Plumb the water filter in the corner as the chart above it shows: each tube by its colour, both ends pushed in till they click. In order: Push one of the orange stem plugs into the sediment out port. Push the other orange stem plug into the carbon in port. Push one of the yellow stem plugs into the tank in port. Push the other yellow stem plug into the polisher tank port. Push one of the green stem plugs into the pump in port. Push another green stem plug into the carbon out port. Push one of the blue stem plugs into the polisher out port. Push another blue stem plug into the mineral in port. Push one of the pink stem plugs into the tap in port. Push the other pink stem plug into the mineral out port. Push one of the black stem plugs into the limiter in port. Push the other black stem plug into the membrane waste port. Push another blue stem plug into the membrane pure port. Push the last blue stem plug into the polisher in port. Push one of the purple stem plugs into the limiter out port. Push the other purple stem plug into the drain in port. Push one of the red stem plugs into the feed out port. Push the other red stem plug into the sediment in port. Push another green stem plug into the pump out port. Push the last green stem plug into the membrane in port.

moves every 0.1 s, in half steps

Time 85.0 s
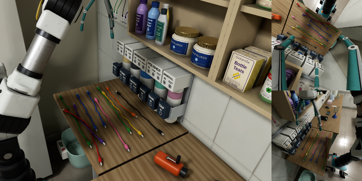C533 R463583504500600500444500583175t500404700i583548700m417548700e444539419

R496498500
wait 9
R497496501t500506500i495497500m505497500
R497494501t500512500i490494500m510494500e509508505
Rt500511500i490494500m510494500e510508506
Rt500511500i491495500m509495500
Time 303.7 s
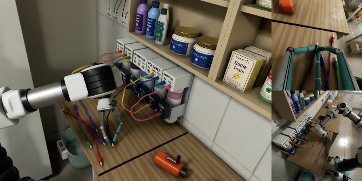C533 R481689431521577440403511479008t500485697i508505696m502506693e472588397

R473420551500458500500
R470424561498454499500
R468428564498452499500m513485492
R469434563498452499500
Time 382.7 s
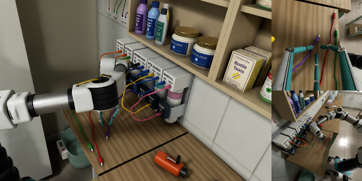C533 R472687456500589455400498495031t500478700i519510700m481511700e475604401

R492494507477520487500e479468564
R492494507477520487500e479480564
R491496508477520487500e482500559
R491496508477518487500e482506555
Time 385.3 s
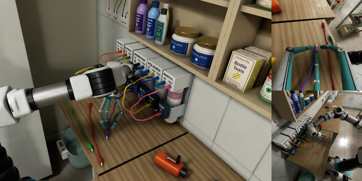C533 R476685448496578437402510518031t500478700i519510700m481511700e472598410

R490528485t500510497i488493496m512493496
R487542479t500502500i498499500m502499500e506516490
R486548476t500505499i492496498m507496498
R488546481t500498502i504502502m496502502
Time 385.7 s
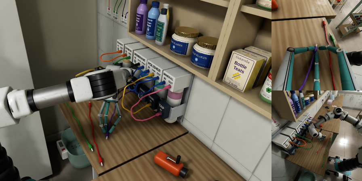C533 R475691446496578437402510518017t500484698i512507698m487507698e472600409

R493542489t500500501i501501501m500500501
R494532494t500502500i498499500m502498500
R496526495t500508497i490494497m503497500
Rt500511497i488493496m501496501
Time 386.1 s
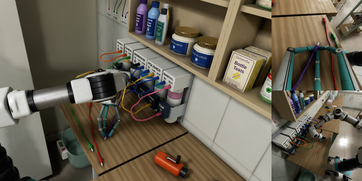C533 R474695445496578437402510518010t500482699i509506698m498505694e473602409

Rt500512496i490494496m501495500
Rt500513497i490494496m502495500
Rt500514496i488493495m503494499
Rt500515496i487492495m504493499
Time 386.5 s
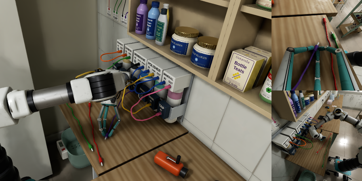C533 R474695445497578437402511518009t500482699i508505698m500505694e473602409

Rt500516496i486491494m505493498
Rt500518495i484491493m506492497
Rt500519494i483490492m507491496
Rt500520494i482489492m509490496
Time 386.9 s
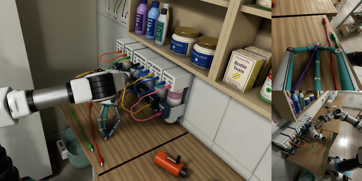C533 R474695445497578437402511518008t500483698i508505698m500505694e473602409

Ri481488491m510490495
Rt500521493i479488490m511489494
Rt500522493i478487489m512488494
Rt500523492i477486488m513487493
Rt500524491i476485487m515487492
